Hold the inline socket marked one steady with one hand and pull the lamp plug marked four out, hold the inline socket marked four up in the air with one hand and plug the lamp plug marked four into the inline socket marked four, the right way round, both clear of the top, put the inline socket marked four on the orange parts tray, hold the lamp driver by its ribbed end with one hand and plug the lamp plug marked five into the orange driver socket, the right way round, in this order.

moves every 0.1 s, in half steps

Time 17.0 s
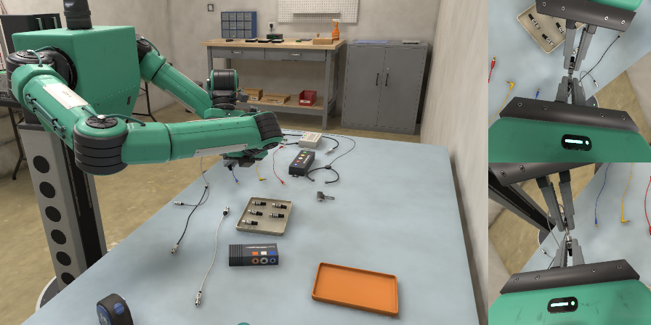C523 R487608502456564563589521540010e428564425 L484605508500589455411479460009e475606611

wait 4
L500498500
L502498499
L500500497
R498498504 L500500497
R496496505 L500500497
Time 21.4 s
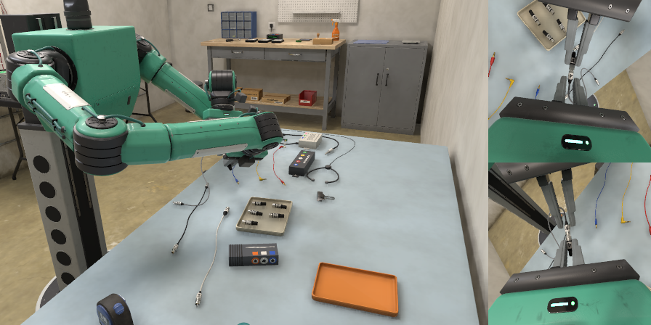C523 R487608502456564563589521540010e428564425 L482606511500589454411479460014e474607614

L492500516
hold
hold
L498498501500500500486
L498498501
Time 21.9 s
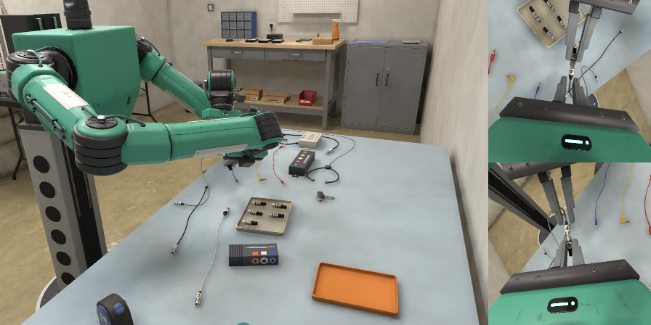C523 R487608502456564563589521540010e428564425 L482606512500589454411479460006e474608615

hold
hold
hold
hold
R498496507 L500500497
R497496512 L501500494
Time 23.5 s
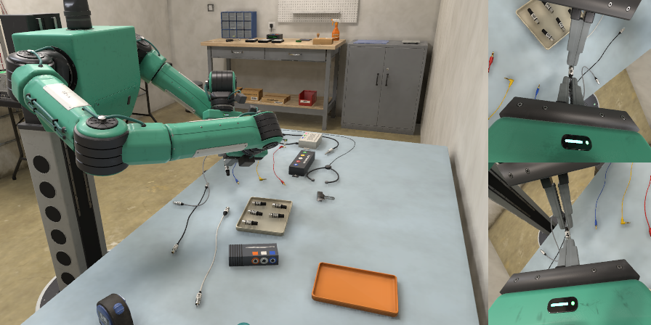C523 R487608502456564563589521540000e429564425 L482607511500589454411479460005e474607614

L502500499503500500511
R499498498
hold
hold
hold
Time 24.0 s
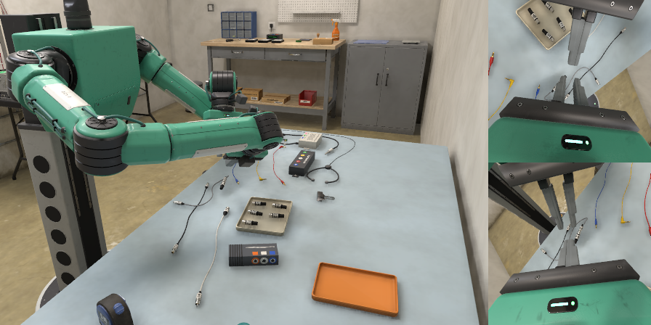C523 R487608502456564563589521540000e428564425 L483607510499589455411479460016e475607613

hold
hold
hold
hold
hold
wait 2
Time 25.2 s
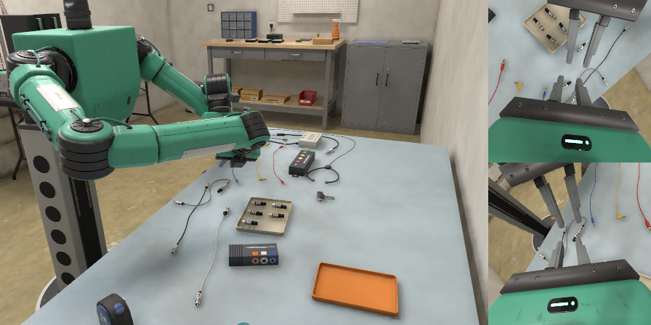C523 R485610503469568566595519525024e423564421 L484609514511585449406492467025e474608621

R485512514494532492500 L505510526486514468500
R484512512493534490500 L506510528485516471500
R486512511493534490500 L505510529488520474500
R486512511493534490500 L503512528491528482500
R484510512493532490500 L504514525494534492500
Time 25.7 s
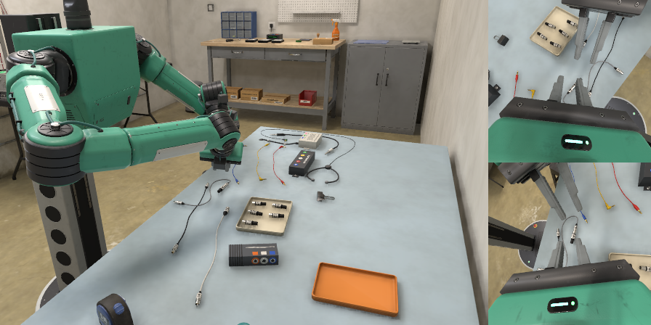C523 R481613506496574567599511493024e412564413 L485612521517576437402511487025e470610638

R483512510493532490500e471486482 L504512522497538502500
R484512509494532492500 L503510520499538506500
R486512508494534492500 L503508520500538507500
R486518511493532490500 L500510520503536508500
R490530517496526491500 L502510519503536508500
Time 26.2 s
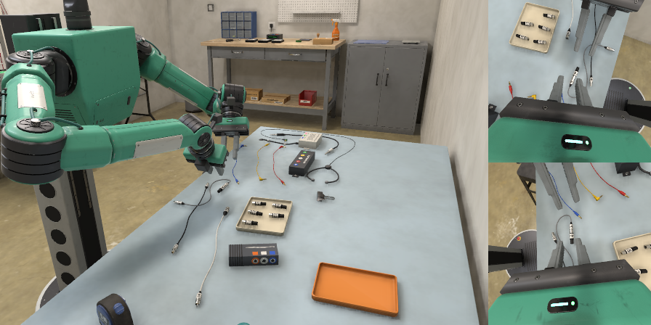C523 R478618509522577560593502464024e404561408 L486616526490577436402506521025e471605647

R496542521498520494500 L500514517502536509500
R500542517498512497500 L498528511502532509500
R502532513 L494542502502526506500
R500518507 L491544494501516502500
L491536492
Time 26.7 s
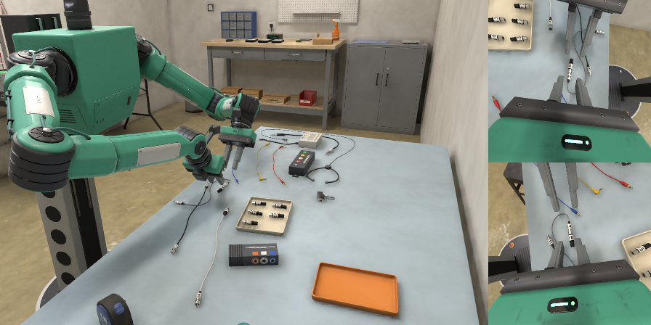C523 R478627512528577557590500457024e406565410 L485625527472576441410500543025e472605645

L495518494
hold
L498498501500500500500
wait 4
R504508509 L495512494
R510520517e524508515 L492526489
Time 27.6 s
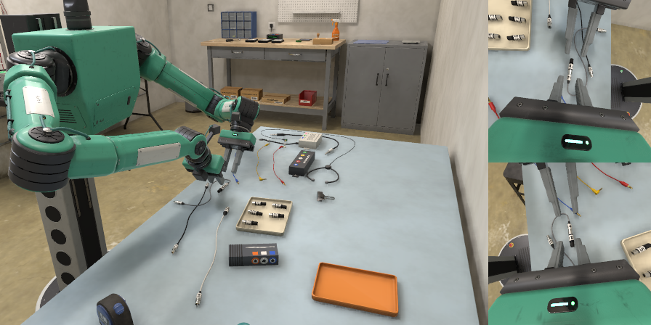C523 R479627513528577557590500457024e407565411 L485627526473576441410500543025e471606644

R513530520 L489534486501502502500
R512530519500500500500 L490534483e490518480
R505526516 L491528484e491518482
R503518510 L493518490
R500506507
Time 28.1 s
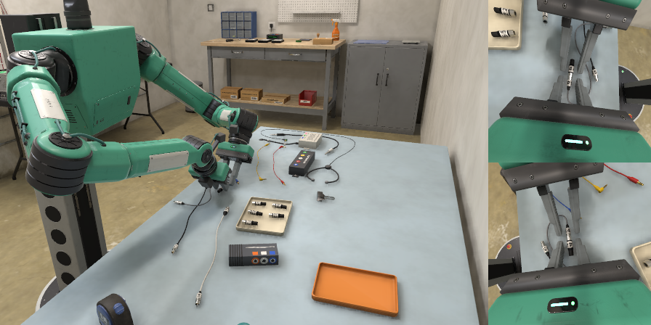C523 R481635517527577557590500457024e412569414 L482635522471576442410499544025e469610640

hold
hold
R498500501500500500476 L498500501502500499475
hold
hold
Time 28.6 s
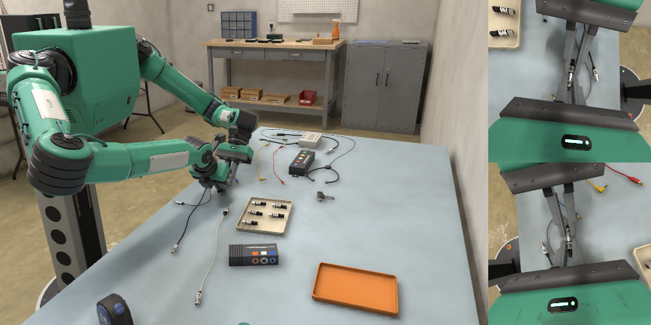C523 R482635517527577557590500457010e412569414 L482636522472577443410500544009e469610640

L498498501
R498496501 L498496501
R498484501 L498482501
R498466501 L498466501
R498450501 L498448501
R498442501 L498440501
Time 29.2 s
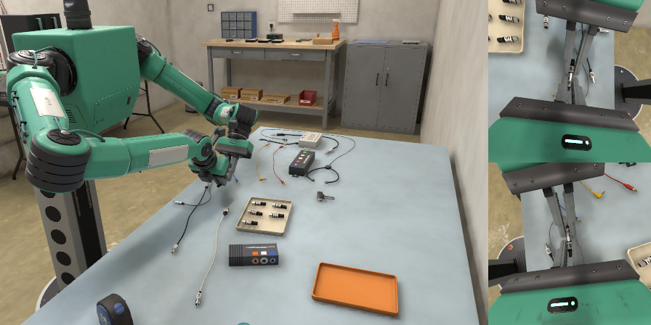C523 R481629517527577557590500457010e412567414 L482629522472577443410500544009e471608640

R500446500 L498446501
R498460501e503480498 L498458501498500501500
R498478501e504484499 L498476501
R498492501
R498498501
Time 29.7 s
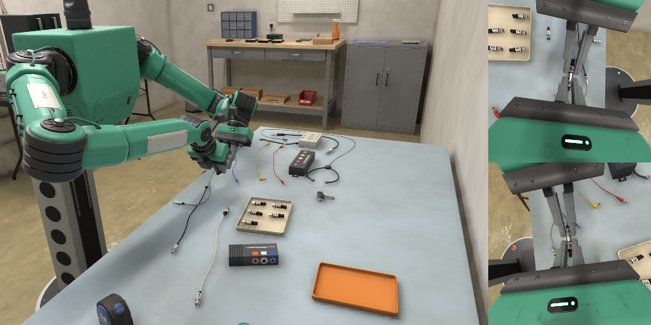C523 R481620517527577557590500457010e412562412 L482621522472577442410499543009e474605639

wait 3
R501498504502500499500 L496498498
R500498507 L495498496497500500500
R500498507
R500498507
R500498503 L497498500
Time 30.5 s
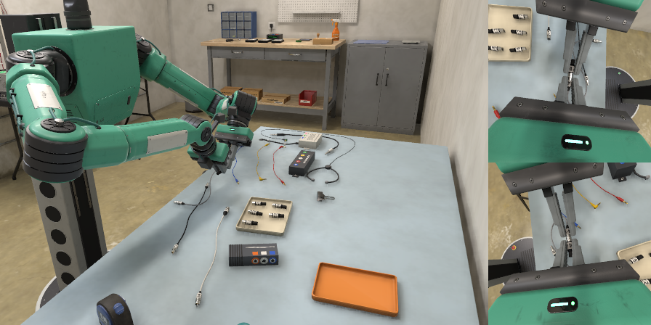C523 R481620517527577557590500457010e412562412 L482621522472577442410500543009e474605640

R499500498500500500500 L500498503500500500500
hold
hold
hold
L500498503502500499515
hold
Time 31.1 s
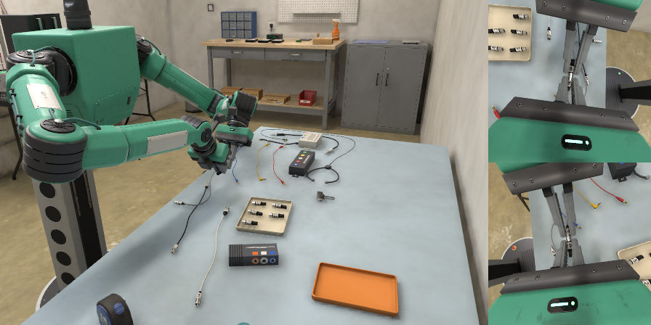C523 R482620517527577558590500457010e412562412 L483621522472577442410500543015e474605640

R497498500
hold
L498496504
L502492509
R497496500 L505484514
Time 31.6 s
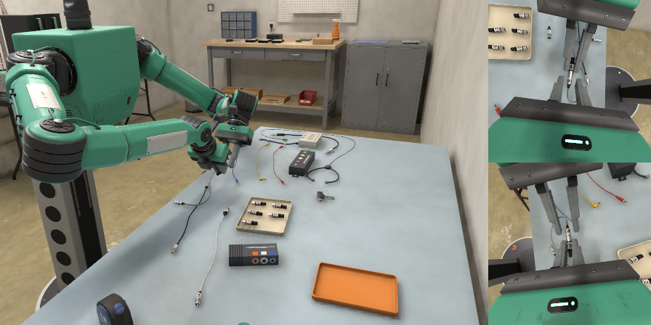C523 R481620517527577557590500457010e411562412 L483620523473577443410500543024e474604640

R493482490504498499500 L507476520
R489466478510494497500 L508472524
R482446466518490494500 L509474521
R475430454522488493500 L506480515
R472418443527486492500 L503488510
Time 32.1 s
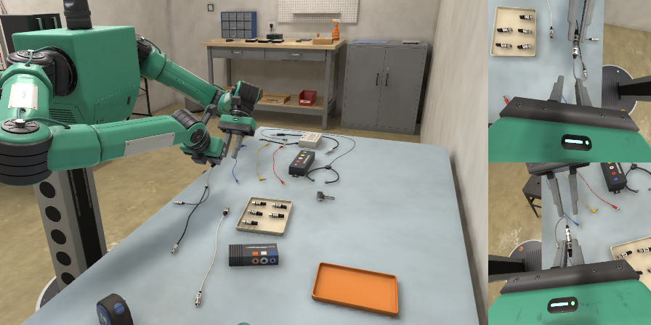C523 R477607508526567569593502464010e400560406 L485614528473577443410500543024e475601644

R471412442528484491500 L499494506
R471412442528484491500 L494496499505500504500
R470410440530484493500 L486494495512500503500
R470410440531484491500 L478488491522500506500
R470410440531484491500 L470484487529498508500
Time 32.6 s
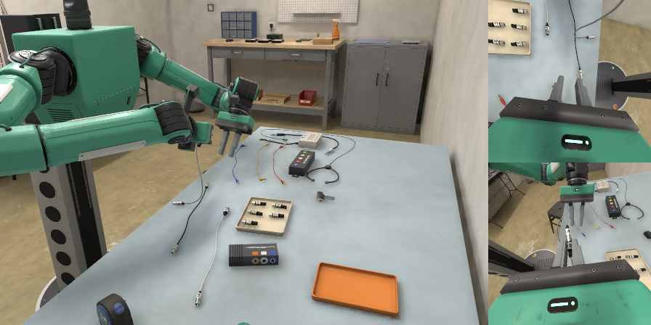C523 R470583491519544588598501478010e378559400 L482612526470582452410492542024e478598640

R470410437530484493500 L465482487533498510500
R472410436528486491500e464486495 L462480486536498511500
R482410433528490491500 L462482486536496508500
R498414431527494492500 L465486487535494503500
R520422430522502493500 L469496489534492495500e526452442
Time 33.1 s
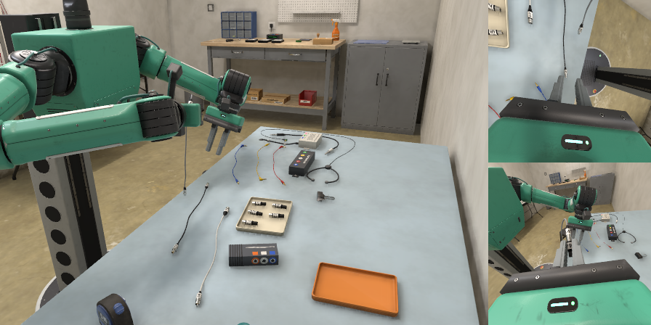C523 R466560472514520597599498487010e368556399 L473608522465592479409473532024e485590623

R542434430515510494500 L476506491532490486500e525448453
R565446433511520494500 L481514495526486478500e520452460
R581460438505528496500 L486520498521486471500e519448468
R594474446499534498500 L490524500520486470500e515456466
R603486450496536501500 L490528500518486471500e511456459
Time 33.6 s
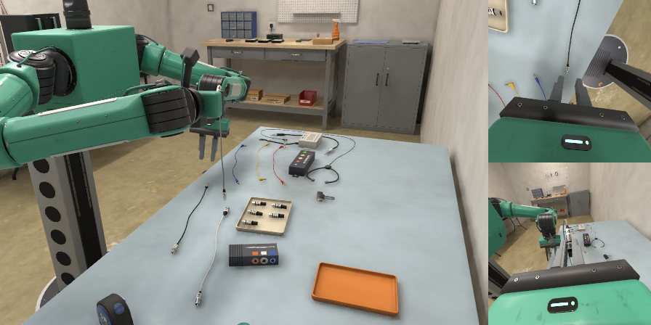C523 R486549454535513593594496465010e374556399 L469614520489599499402489516024e491577612

R607494452494538502500 L490542500516488475500e508462461
R608496453493540500500 L493552500514492479500e503482470
R605502456492540503500 L497552502509496488500
R597508456492540506500 L498538504502498496500
R592520453490540507500e542486509 L498520504
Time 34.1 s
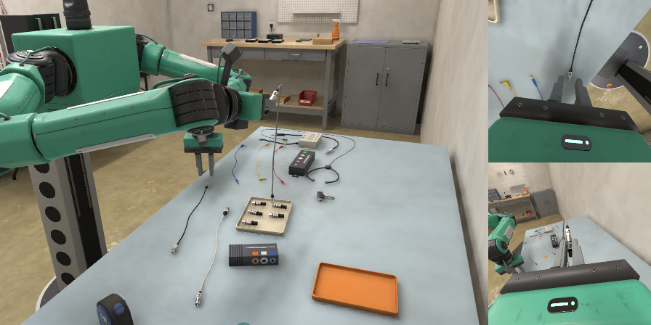C523 R514550441564520574576496436010e386555401 L468626520501600507400500510024e491574606

R585530453489538508500
R575544450490536513500 L498500501
R567558452489536516500
R555572453489534518500
R546582455490532523500
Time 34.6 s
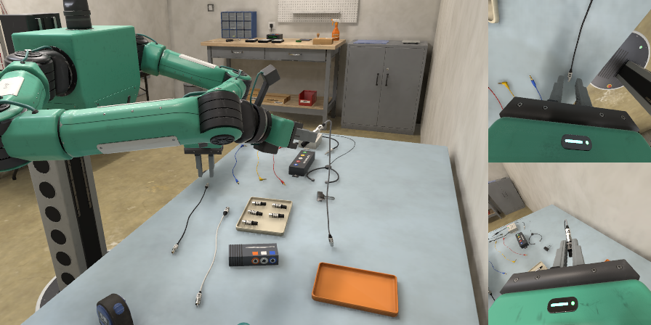C523 R533565428580535549553498415010e395552404 L468627520501600507400500510024e491574606

R535592456491528524500
R527600457492528526500e535490513
R521606459491526527500e539488515
R519606458491526527500
R517608460492526529500
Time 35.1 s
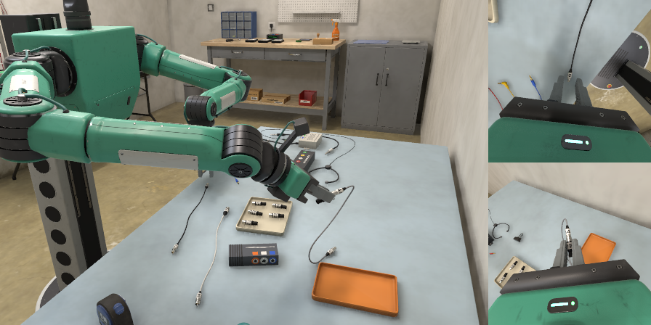C523 R541593416577558527532502405010e404550407 L468627520501600507400500510024e491575606

R515604461491526527500
R512604463491524527500
R512604466492522526500
R510598470494520522500
R507588477495516516500
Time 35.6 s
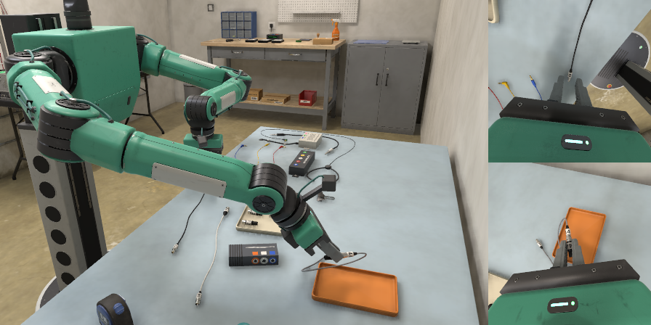C523 R545621406566575509512502401010e418553415 L468627520501600507400500510024e491574606

R503566490494508509500
R500546500
R497522502
hold
hold
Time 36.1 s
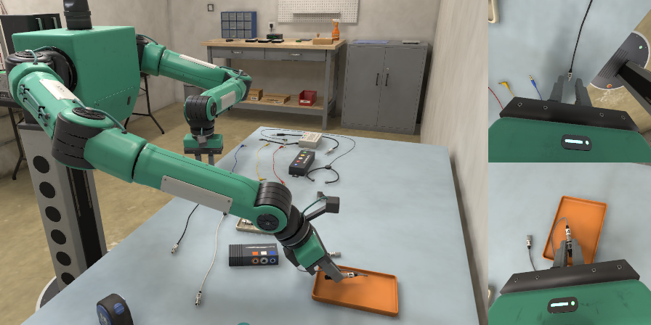C523 R545630405564577506509500400010e423558419 L468627520501600507400500510024e491574606

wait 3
R498496504
R498494504
hold
R497496502
hold
hold
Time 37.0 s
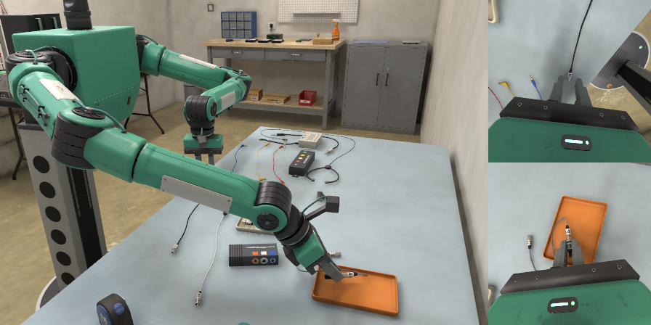C523 R545629405564577506510500400010e422558419 L468627520501600507400500510024e491574606

R501506504500502500500
R504518505502502499500
R505520506
R504512505
R501504504
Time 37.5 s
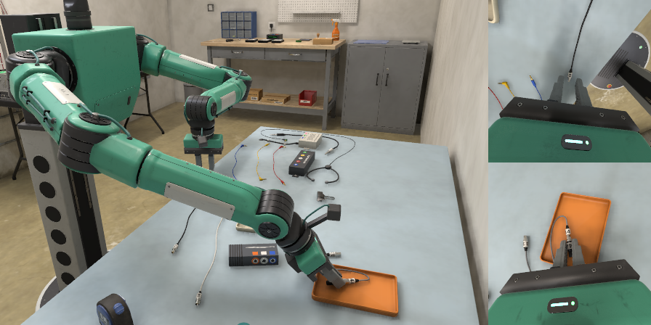C523 R546634405564577506509501400010e424561421 L468627520501600507400500510024e491574606

R500500503500500500512
hold
hold
hold
R497496502
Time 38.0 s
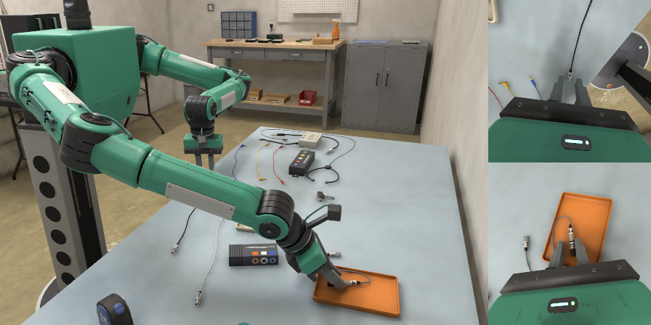C523 R546634405564577506509501400022e425562421 L468627520501600507400500510024e491574606

R496484501
R491466502
R479444509
R461436515497500500500e463442465
R436446521497502500500
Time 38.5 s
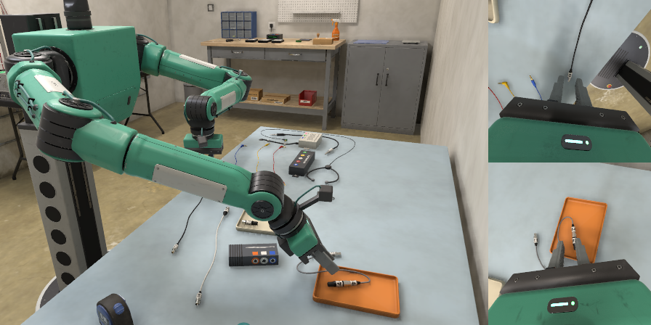C523 R541623407564576505508500400022e419553416 L468627520501600507400500510024e491574606

R414464532500502497500
R403478538500502497500
R400484541500502497500
R403486541500502497500
R402488539500504497540
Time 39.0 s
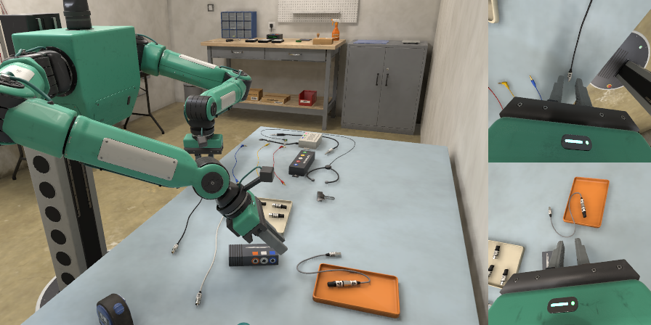C523 R515618416567574503506499400022e396540404 L468627520501600507400500510024e491574606

R402488539500504497540
R401488542500502497538e414504480
R403488541502502496500e416506486
R405494540e416510488
R424510535502502499500e437518493
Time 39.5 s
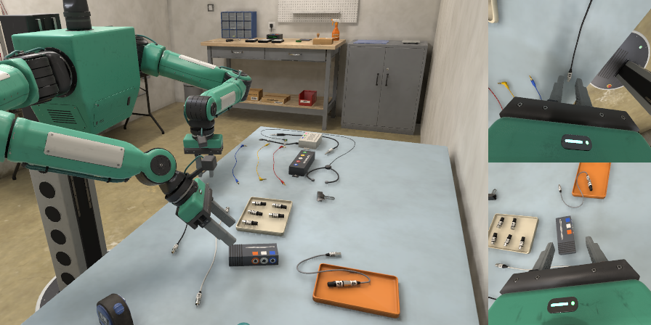C523 R490616426569572502503500400064e371541398 L468626520501600507400500510024e491575606

R447526530500502497500e468518497
R479536519
R503530508
R507516502
R501504502
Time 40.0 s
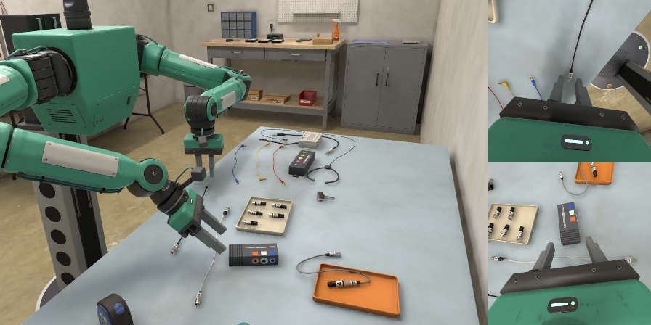C523 R486623428570572502502500400064e369545398 L468627520501600507400500510024e491574606

hold
hold
hold
hold
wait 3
R507506502 L498512504
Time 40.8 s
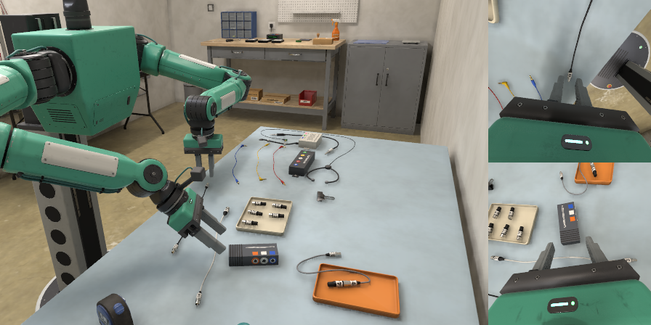C523 R486623428570572502502500400064e369545398 L468627520501600507400500510024e491574606

R515514504498502501500 L498528504500502500500
R524526505 L498538504
R528532504 L498538504
R524532502 L500530503
R517524502 L500520503
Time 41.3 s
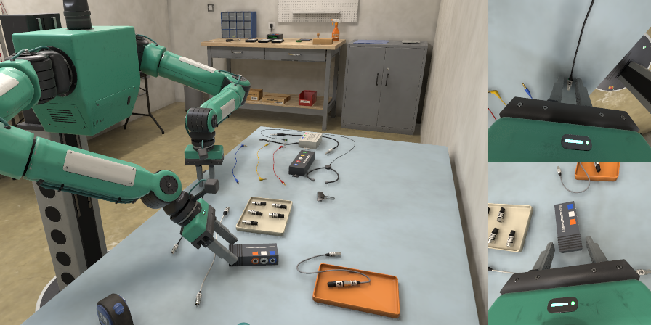C523 R493631429569572501501500400064e377547399 L468636520501600507401500511024e490579607

R511518502
R506512501 L498502504
R504504502
hold
hold
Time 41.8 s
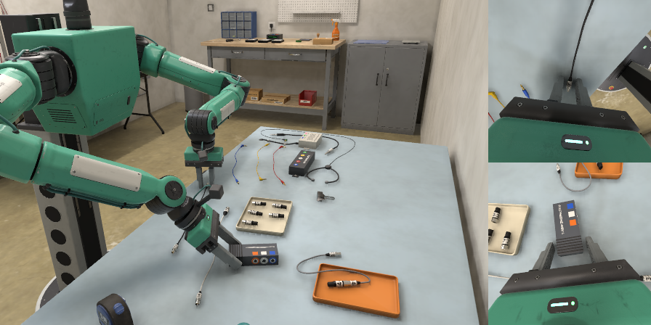C523 R495634429569572501501500400064e380549399 L468637521501600507401500511024e490579607

R497498502500500500460 L498498501498500501476
R497498502500500500460
R500498503500500500460 L500498503
R500498503500500500490
R500494503500500500490
R497482502500500500490e506488501
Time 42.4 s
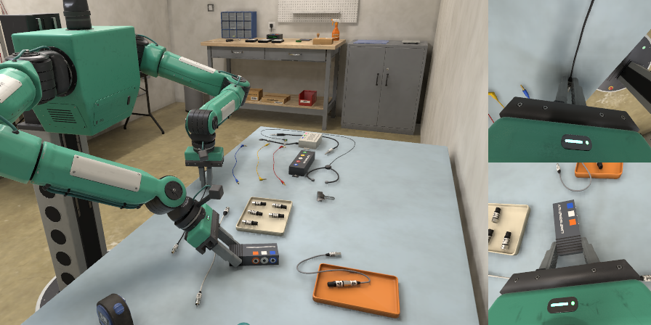C523 R495634429569572501501500400045e380549399 L468637521500600507401500511009e490579608

R497466502e499476498
R490444510500498503500
R476432521502496506500 L498494501
R453440541504490512500 L498482501
R432456559509486518500 L500468500
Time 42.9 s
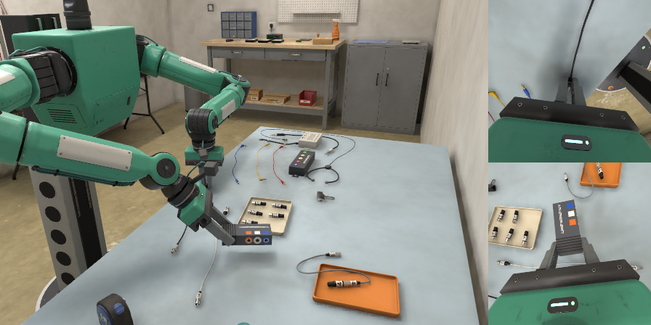C523 R489621433565575505505502400045e374542398 L468636521500600507401500511009e490579608

R419466569510486523500e458492497 L512452489494496505500
R416472571510484523500 L525444473488490514500
R416474574510482523500 L538446461483484520500
R419474572510484523500 L545452453480482523500
R418474574507484522500 L547454449477482523500
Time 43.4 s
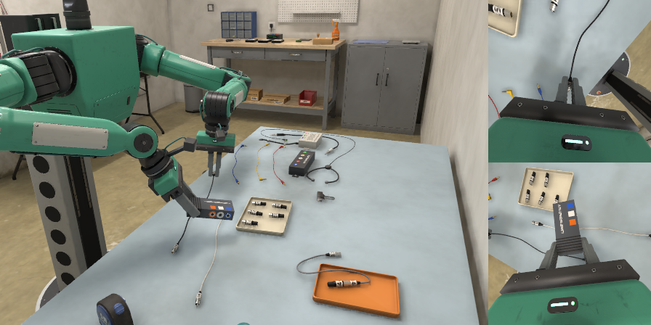C523 R467614451547586520518513402045e363540398 L476623512487599495401487501009e491576608

R425474577503482520500 L547456449477480523500
R454476572490482517500e538478501 L545456451479480521500
R488480564478482511500e582466506 L544456449479482521500
R515484556470482507500e608460511 L536458442479480521500
R526488551468484501500e616462520 L523462435479476521500
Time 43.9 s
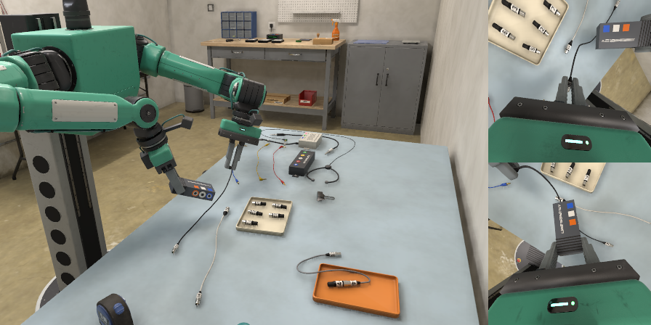C523 R458608468532594515532504405045e375534399 L488611498470591472407466488009e490577604

R531486547467486500500 L507464427480474517500
R529486545467486500500 L494466422482474516500
R531484544467484500500 L489470426482474516500
R531484544469484499500 L486478438485478514500
R530486543469486499500e601466557 L484490469489486508500
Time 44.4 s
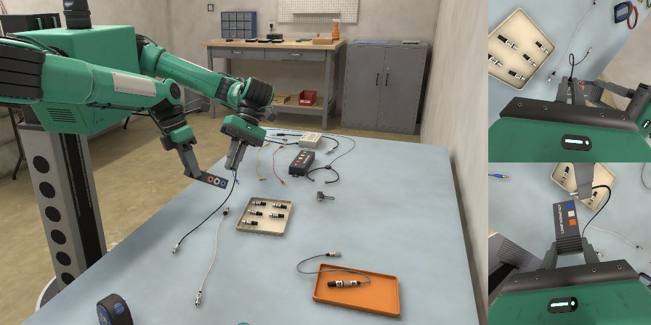C523 R467605480531594490545476414045e405525409 L488603478465580451418449475009e487579594

R526486541472488499500e590466559 L483498498492492503500
R521488534479490499500e568474554 L487500510
R513490523484494499500
R504494509
hold
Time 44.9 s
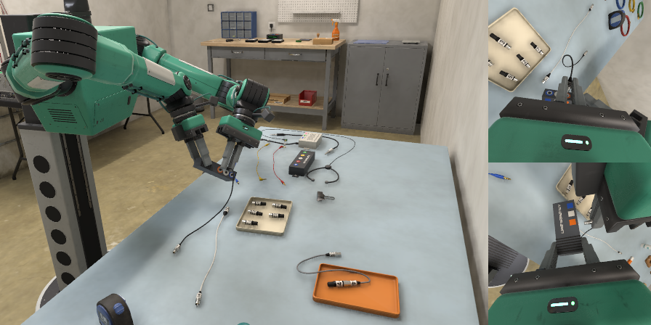C523 R472603487533591476551461423045e421518421 L486603478466577447420447474009e487582596

R498498501500498500500
hold
hold
hold
hold
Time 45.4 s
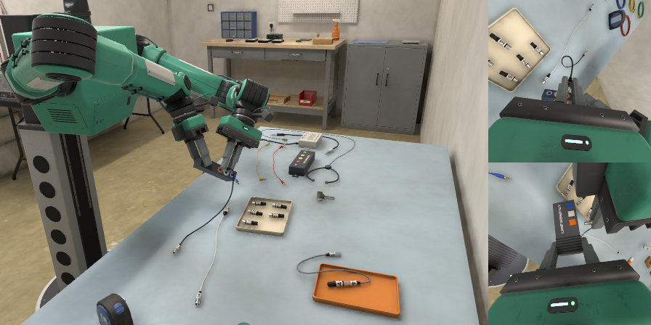C523 R472603487533591476551461423045e421518421 L486603477466578447420447474009e487582596

hold
hold
R500500503
hold
R498498501
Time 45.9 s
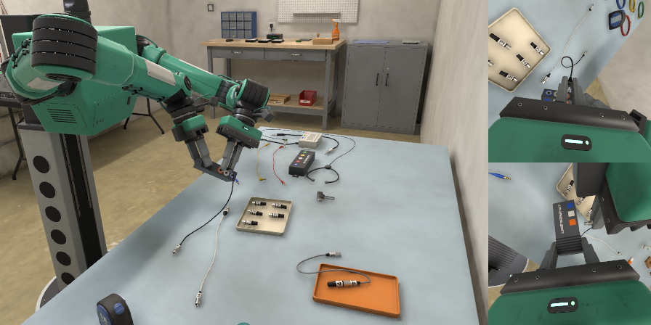C523 R472604487533591476551461423045e421518421 L486603477466578447420447474009e487582596

hold
hold
L498500507501498502500
L497504510500498503500
R500498503 L494504512
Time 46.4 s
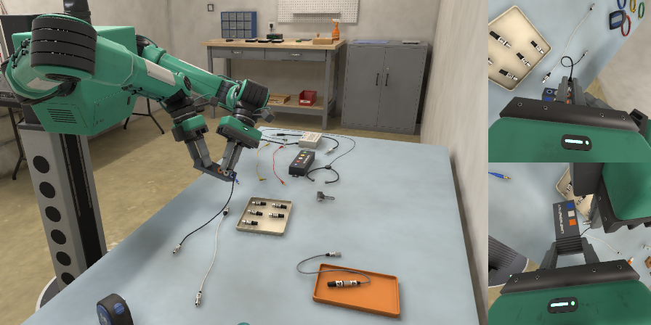C523 R472604487533591476551461423045e421518421 L485604478466577447420446473009e487582597

L493502510
L496500508
L498500504
hold
hold
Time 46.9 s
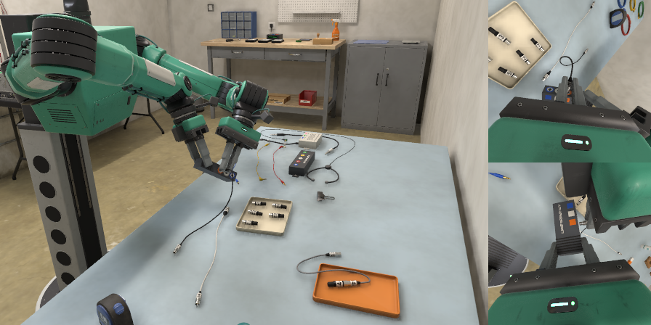C523 R472604487533591476551461423045e421518421 L485605479465577447420446473009e487583598

hold
hold
hold
L496498505
L495498506500502500500
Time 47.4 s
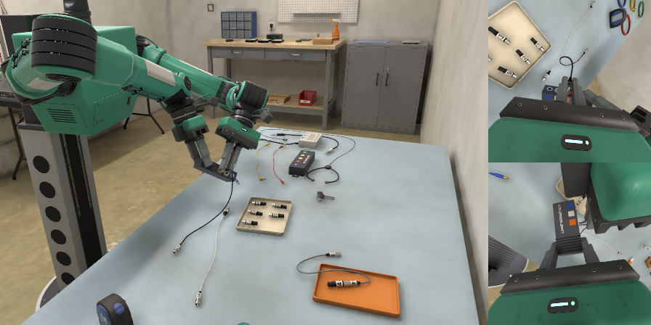C523 R472604487533591476551461423045e421518421 L484605480465577447420446473009e487583598

L495500506
R500496500499502498500 L495500506
L495500506
R502494499498502497500 L496502508501502502500
R503494498 L494502509
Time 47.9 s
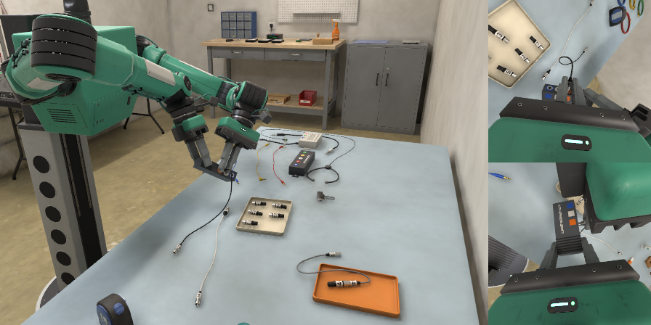C523 R472604487533591476551461423045e421518421 L484605480464577447420445474009e487584599

R504494495496504495500 L494504509
R505492494 L493504508503502500500
R505492494 L493504510
R505492494494504495500
hold
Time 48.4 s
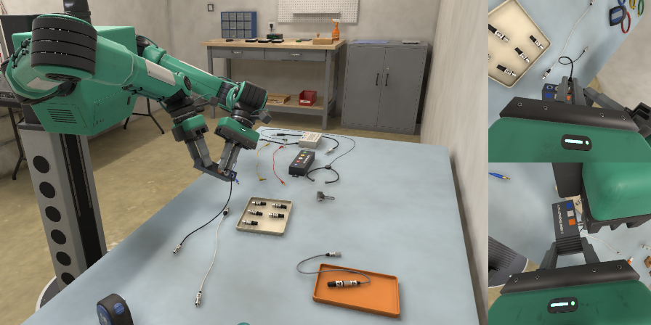C523 R472603487533591475551460424046e421518421 L484605481465577447420445474009e487584600

L493504508504502502500
hold
hold
L493504510
L492506513
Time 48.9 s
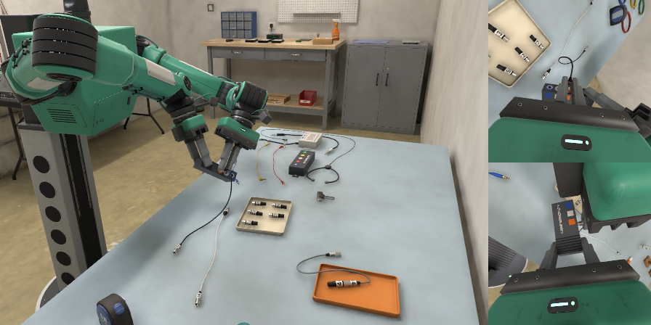C523 R472603487533591475551461424046e421518421 L484605481464577447420445474009e487584599

R508492494 L491508514
R507492492495506494500 L490508513
R507492492
R505492496496504495500
R503494498498502497500 L495502506
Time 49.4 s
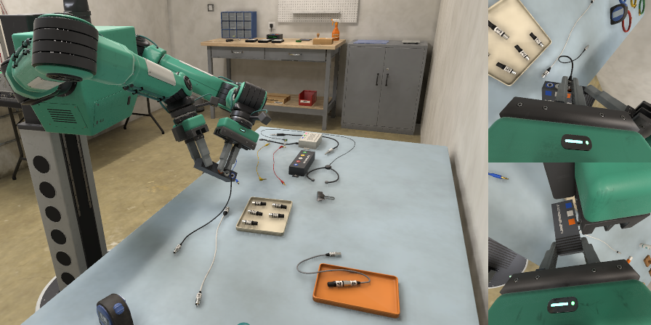C523 R472603487533591475551460423046e421518421 L483606482464577447421445474009e487584600

R501496502500500497500 L498500504500500500500
hold
R498496501 L497500502
R498496501
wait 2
R498496504500500500500 L500498503
